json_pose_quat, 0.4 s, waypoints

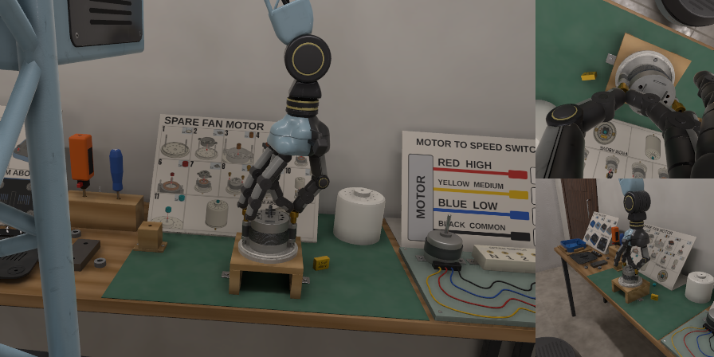R 565 -278 956, 0 0 -100, -36 93 0, 0, tips 0 -11 173, 30 95 176, 0 10 176, -30 95 177. Base. Camera -286 -278 1285, 95 6 -32, 9 -99 6
{"arm": {"position": [0.565, -0.278, 0.956], "rotation": [0.001, 0.184, -0.983, -0.001], "gripper": 0.000, "thumb": [0.000, -0.011, 0.173], "index": [0.030, 0.095, 0.176], "middle": [0.000, 0.010, 0.176], "ring": [-0.030, 0.095, 0.177]}, "base": [0.000, 0.000, 0.000]}

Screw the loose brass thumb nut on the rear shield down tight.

{"arm": {"position": [0.565, -0.279, 0.952], "rotation": [0.003, -0.047, -0.999, 0.002], "thumb": [0.000, -0.010, 0.174], "middle": [0.000, 0.004, 0.174]}}
